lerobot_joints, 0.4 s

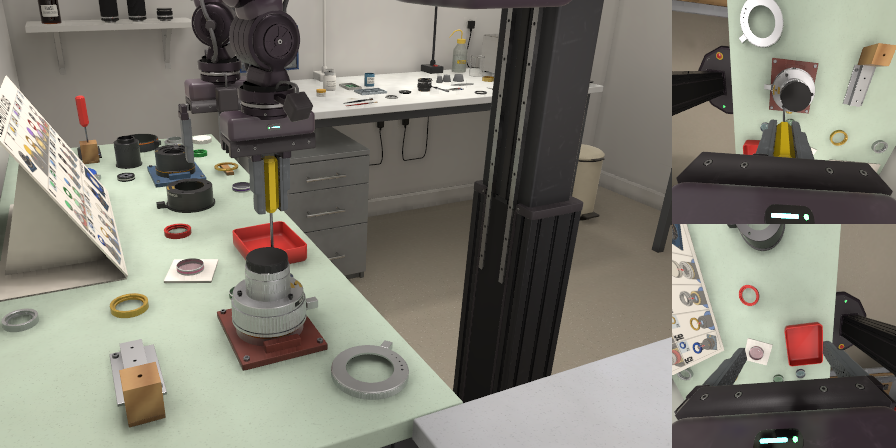R joints 90 49 -119 115 -63 -12 64, 380 -202 174, 0 0 -100, -100 0 0, 110. L joints 87 24 -113 106 -67 -9 82, 388 69 180, 0 0 -100, 100 2 0, 20. Torso joints 918. Base. Camera 611 774 471, -38 -84 -40, -91 41 1
{"right_j1.pos": 90.0, "right_j2.pos": 48.5, "right_j3.pos": -119.2, "right_j4.pos": 115.0, "right_j5.pos": -63.1, "right_j6.pos": -12.3, "right_j7.pos": 63.6, "right_grip.pos": 100, "left_j1.pos": 87.4, "left_j2.pos": 23.9, "left_j3.pos": -113.4, "left_j4.pos": 106.2, "left_j5.pos": -67.0, "left_j6.pos": -9.2, "left_j7.pos": 81.9, "left_grip.pos": 18, "t1.pos": 917.5, "forward.pos": 0.0, "left.pos": 0.0, "turn_left.pos": 0.0}

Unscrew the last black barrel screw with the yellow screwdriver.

{"right_j1.pos": 88.9, "right_j2.pos": 48.0, "right_j3.pos": -119.6, "right_j4.pos": 114.0, "right_j5.pos": -62.0, "right_j6.pos": -13.0, "right_j7.pos": 63.0, "right_grip.pos": 100, "left_j1.pos": 92.3, "left_j2.pos": 21.0, "left_j3.pos": -121.1, "left_j4.pos": 106.2, "left_j5.pos": -59.8, "left_j6.pos": -6.1, "left_j7.pos": 29.7, "left_grip.pos": 0, "t1.pos": 926.0, "forward.pos": -0.2, "left.pos": -0.2, "turn_left.pos": 0.0}
